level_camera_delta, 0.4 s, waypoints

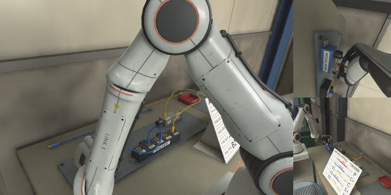R -122 540 627, 41 46 79, -88 -2 47, 0, tips 25 52 153, 26 80 155, 8 57 91, -15 61 80, -31 59 73. Base. Camera 627, 2 42 91, 100 -5 0

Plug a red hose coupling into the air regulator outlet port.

R500507500500500500500t502519490i504482489m500500500r500500500l501499501 B500500500
